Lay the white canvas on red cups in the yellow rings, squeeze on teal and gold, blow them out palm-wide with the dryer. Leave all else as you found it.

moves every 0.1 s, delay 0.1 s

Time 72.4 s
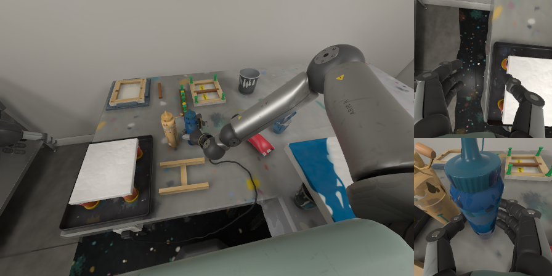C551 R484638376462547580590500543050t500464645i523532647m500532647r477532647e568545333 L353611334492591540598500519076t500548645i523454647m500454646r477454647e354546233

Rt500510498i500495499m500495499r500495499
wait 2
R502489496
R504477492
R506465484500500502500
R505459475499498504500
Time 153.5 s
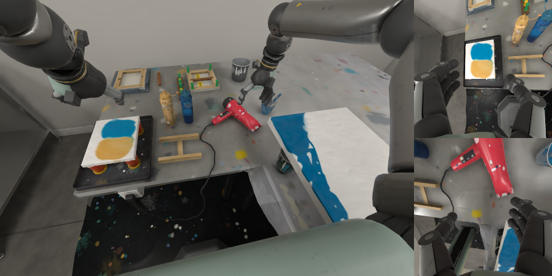C551 R550609392485599497595515528099t500441645i523558647m500557647r477558647e585521323 L427566339469579553595531509088t500554645i523448647m500448647r477447647e397484256

hold
hold
hold
hold
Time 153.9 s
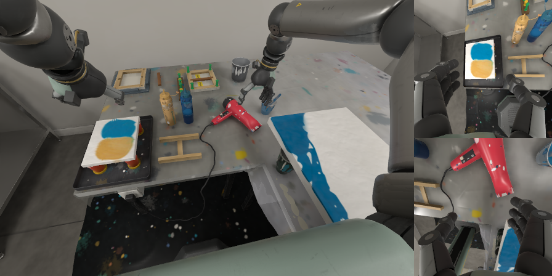C551 R550609392485599497595515528099t500441645i523558647m500557647r477558647e585521323 L427566339469579553595531509088t500554645i523448647m500448647r477447647e397484256

hold
hold
hold
hold
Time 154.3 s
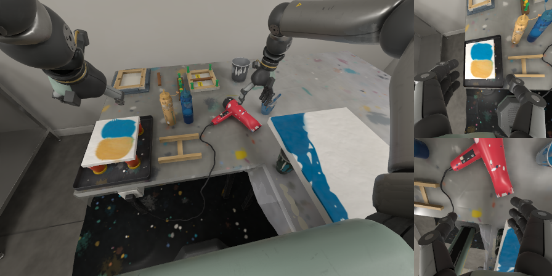C551 R550609392485599497595515528099t500441645i523558647m500557647r477558647e585521323 L427566339469579553595531509088t500554645i523448647m500448647r477447647e397484256

done
